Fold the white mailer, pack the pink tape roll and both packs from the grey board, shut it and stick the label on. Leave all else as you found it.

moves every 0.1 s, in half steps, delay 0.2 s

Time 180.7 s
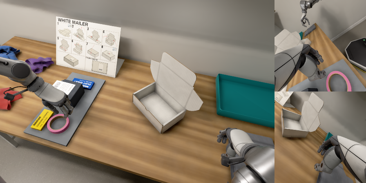C549 R585652315502600508520491598040t514523634i525579635m507578635r489543571e605610200 L422658354500600500402500522030t515473634i526426635m506426636r489456572e347547327

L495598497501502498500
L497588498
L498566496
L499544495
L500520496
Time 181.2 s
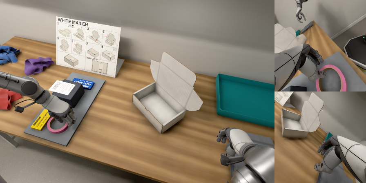C549 R585652315502600508520491598040t514523634i525579635m507578635r489543571e605610200 L421680354500600499403500522030t515473634i526426635m506426636r489456572e345563333

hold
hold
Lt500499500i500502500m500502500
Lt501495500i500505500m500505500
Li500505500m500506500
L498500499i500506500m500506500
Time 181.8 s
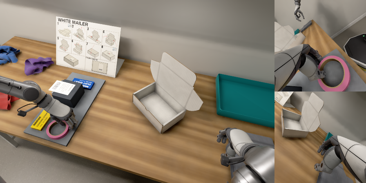C549 R585652315502600508520491598040t514523634i525579635m507578635r489543571e605610200 L421684353500600500403500522030t515473634i526427636m506427636r489456572e345569334

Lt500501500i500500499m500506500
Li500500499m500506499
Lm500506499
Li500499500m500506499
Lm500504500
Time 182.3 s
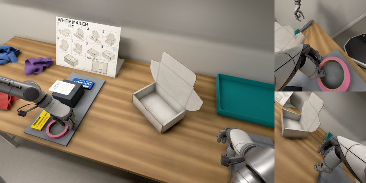C549 R585652315502600508520491598040t514523634i525579635m507578635r489543571e605610200 L421684353500600500403500522020t515469634i526430635m506436635r489456572e345569334

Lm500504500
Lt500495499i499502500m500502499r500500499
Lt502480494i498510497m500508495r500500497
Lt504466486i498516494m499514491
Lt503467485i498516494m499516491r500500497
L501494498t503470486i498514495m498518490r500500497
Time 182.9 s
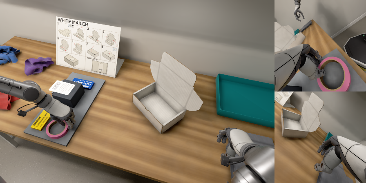C549 R585652315502600508520491598040t514523634i525579635m507578635r489543571e605610200 L421684353500600500403500522011t516464633i525432634m507442634r489456570e345569334

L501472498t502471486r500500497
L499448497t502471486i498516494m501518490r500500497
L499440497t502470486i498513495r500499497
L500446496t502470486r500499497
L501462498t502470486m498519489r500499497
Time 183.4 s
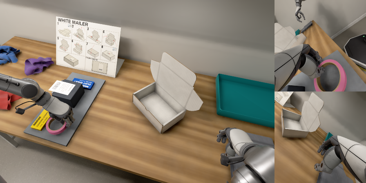C549 R585652315502600508520491598040t514523634i525579635m507578635r489543571e605610200 L421678354500600500403500522004t517460632i524437633m507442634r489456566e345564333

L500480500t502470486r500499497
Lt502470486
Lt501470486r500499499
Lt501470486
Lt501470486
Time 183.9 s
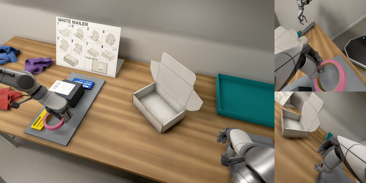C549 R585652315502600508520491598040t514523634i525579635m507578635r489543571e605610200 L421670354500600500403500522004t517460632i524437633m506442634r489455561e346556330

L502492497t501470486m499520489r500499500
L518470501t501471486
L538450506500502500500t500471485
L564460513t500470486
L587480517500504500500t500470486m499519488
L598492521500506500500t500471486
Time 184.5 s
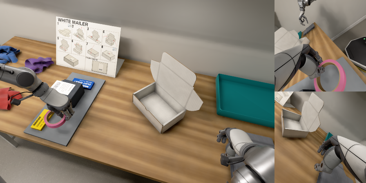C549 R585652315502600508520491598040t514523634i525579635m507578635r489543571e605610200 L425664354500600500403500523004t517460632i524437633m506443635r489453560e346555330

L603496522501506498500t500470486
L604498520501504498500t499470486e544592555
L604496520503504499500t499470486
L604496520503506499500t499470486i500512496
L604496523501506498500t499470486
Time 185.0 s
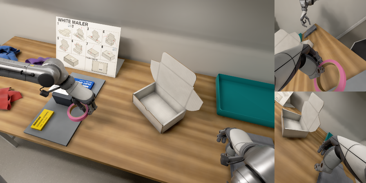C549 R585652315502600508520491598040t514523634i525579635m507579635r489543571e605611201 L451662360500600499404500527004t517460632i523437633m507442635r489453560e352577342

L604498520501504498500t499470486m498520488
L604498520501504498500t499470486i498511496
L604498520503506499500t499470486
L604498520503506499500t498470486
L603498522501504498500t498470486
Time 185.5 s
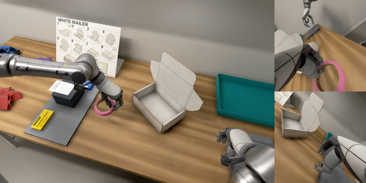C549 R585652315502600508520491598040t514523634i525579635m507578635r489543571e605611200 L480662367500600499405500532004t517460632i525438634m507442635r489453560e373597357

L603498522501504498500t498470486e609526523
L603498522503506499500t498470486e609514518
L601498521503506499500t498470486
L601500521501504498500t498470486
L603498522501504498500t498470486
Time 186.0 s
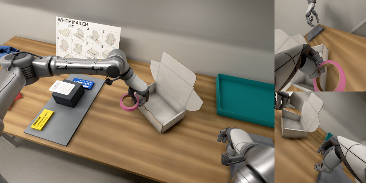C549 R585652315502600509520491598040t514523634i525579635m507579635r489543571e605610200 L509662374500600499407500537004t517461632i525438634m507442635r489453560e402605364

L597502520503506499500t498470486
L589512518t498470486
L566534514503502499500t498470486
L541558509504502498500t497470486
L518576505502502497500t497470486
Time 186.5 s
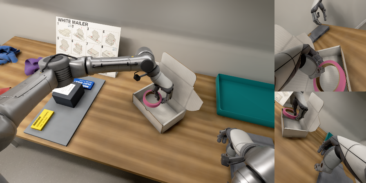C549 R585652315502600508520491598040t514523634i525579635m507579635r489543571e605610200 L537663379499600499409500542004t517460632i525438634m507442635r489453560e433607364

L501584503t497470486
L494574499t497471486
L496554500t497478491i499508497m499515491
L496530500t499492497i499503499m500505497
Lt500501500i500499500m502499500
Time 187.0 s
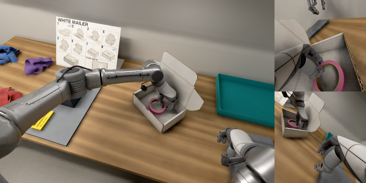C549 R585652315502600508520491598040t514523634i525579635m507579635r489543571e605610200 L543683381500600499410500543004t517461632i525438634m507442635r489453560e443617359

Lm503498501
Li500499500m501499501
Lt500501500i500499500m501498500
Lt500502500i500497500m501496500
Lt499507501i500492501m501489501r500501503
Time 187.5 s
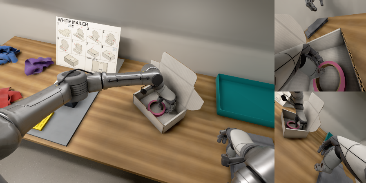C549 R585652315502600509520491598040t514523634i525579635m507579635r489543571e605610200 L543686381500600500410500543007t517463633i525437634m506442634r489453560e443619358

Lt498510501i500492501m500485501r500501506
Lt498511502i501492501m500485501r500501506
Lt498509501i501493501m500489500r500501505
Lt499507501i501494501m500494500r500502504
Lt500502501i500501500m500502500r500502504
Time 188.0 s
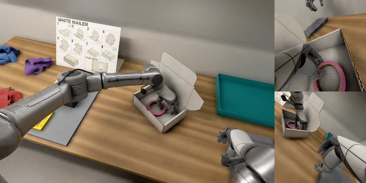C549 R585652315502600509520491598040t514523634i525579635m507579635r489543571e605610200 L543686381500600500410500543025t515469633i525429635m507427635r489454566e443619358

Lt500499501m500503501
Lm500504501
Lt499500500i500499500m499500500
L496496500t501489497i499505499m500505498r500500499e503492502
L490458497t502479494i499510498m500510497r500500497
